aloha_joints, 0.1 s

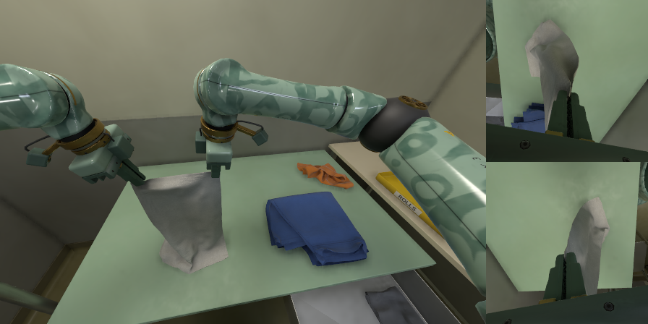R joints 104 15 -81 97 126 -109 26, 459 14 1134, 17 15 -97, -99 -1 -17, 2. L joints 125 53 -108 114 131 -86 -6, 459 198 1134, 17 -22 -96, 98 3 17, 3. Torso joints 358. Base. Head -8 38. Camera 145 -12 1407, 78 -11 -62, -14 -99 0
[2.181, 0.923, -1.877, 1.985, 2.292, -1.506, -0.104, 0.03, 1.815, 0.266, -1.419, 1.697, 2.191, -1.903, 0.460, 0.02, 0.358, 0.000, 0.000, 0.000, -0.140, 0.664]

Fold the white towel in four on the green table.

[2.125, 0.892, -1.872, 1.915, 2.255, -1.479, -0.150, 0.04, 1.769, 0.252, -1.417, 1.630, 2.136, -1.892, 0.396, 0.03, 0.358, 0.000, 0.000, 0.000, -0.140, 0.664]
